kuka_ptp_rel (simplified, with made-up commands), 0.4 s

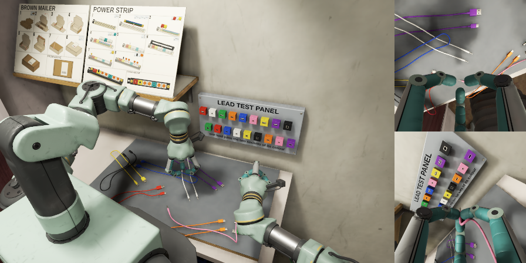R joints 64 43 -90 122 -4 -70 -68, 597 -99 158, 93 34 -10, -9 -4 -100, 2, tips 0 -9 133, 7 5 133, -9 5 132. L joints 105 31 -105 108 -109 95 -31, 465 121 142, 0 0 -100, 21 -98 0, 18, tips 0 17 132, 15 -8 133, -15 -9 133. Torso joints 325. Base. Camera -73 -357 799, 66 50 -56, 57 -82 -6

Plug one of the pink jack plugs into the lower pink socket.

R: PTP_REL {A1 2.76, A2 -4.14, A3 1.38, A4 -12.87, A5 -1.04, A6 4.76, A7 1.26}
R: GRIP(0.4)
L: PTP_REL {A1 -0.03, A2 0.00, A3 -0.01, A4 0.06, A5 -0.04, A6 -0.03, A7 0.07}
